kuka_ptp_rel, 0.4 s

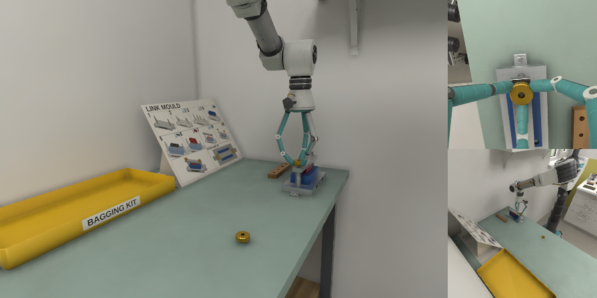R joints 109 43 102 118 -90 -62 -51, -30 -571 96, 0 0 -100, -32 -95 0, 24, tips 0 -20 198, 16 8 198, -15 9 198. Torso joints 443. Base. Camera 626 -147 309, -64 -73 -22, -75 66 -4

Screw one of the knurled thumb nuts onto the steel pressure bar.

PTP_REL {A1 -0.32, A2 0.23, A3 0.03, A4 -0.18, A5 -0.01, A6 -0.59, A7 49.08}
GRIP(9.0)
